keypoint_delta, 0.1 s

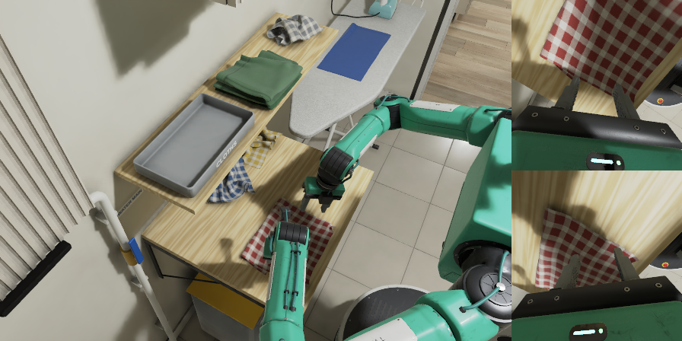R 170 1046 720, -20 98 -3, 98 21 8, 56. L 63 1046 540, -6 97 22, 99 9 -12, 56. Base. Camera 1110, -1 77 64, 100 1 0

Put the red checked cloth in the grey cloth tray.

R489502507506505507507500484 L487502506507500489510504503 B500500500
